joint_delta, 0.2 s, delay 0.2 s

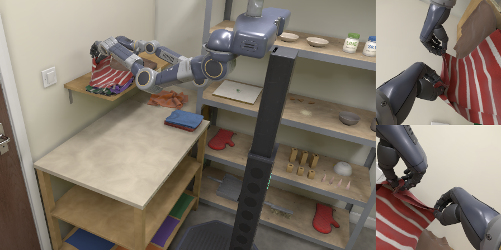R joints -8 45 5 62 2 -22 -11, 790 -140 1284, 74 1 -67, 67 13 73, 0, tips 15 42 122, 21 56 124, 4 56 124, -13 53 122, -28 55 110. L joints -2 68 -33 36 57 -37 -64, 791 -15 1274, 64 -5 -77, -36 86 -35, 0, tips 16 -39 123, 21 -55 125, 4 -53 125, -13 -50 122, -28 -51 109. Torso joints 843. Base. Camera -221 1254 1837, 31 -80 -50, -91 -40 7

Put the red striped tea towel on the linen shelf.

R485433510601484429516500t501505498i500495498m500498499r500500500l500500500 L521482486567462394613499t500492497i500505498m500501499r500499499l500500500 B500500500
